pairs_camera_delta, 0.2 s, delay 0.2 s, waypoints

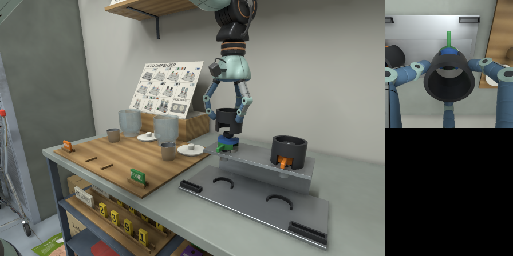R 99 -33 517, 0 97 26, -42 -24 88, 65, tips 0 -40 144, 36 20 144, -36 20 145. Base. Camera 311, 0 -96 -26

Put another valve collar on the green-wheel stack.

position x=+0 y=+5 z=+1 rotation rx=+0.1 ry=+0.0 rz=+0.0 grip=-15 thumb thumb_x=+0 thumb_y=+15 thumb_z=-4 index index_x=-21 index_y=-10 index_z=-5 middle middle_x=+20 middle_y=-12 middle_z=-6 | base forward=+0 left=+0 turn_left=+0.0
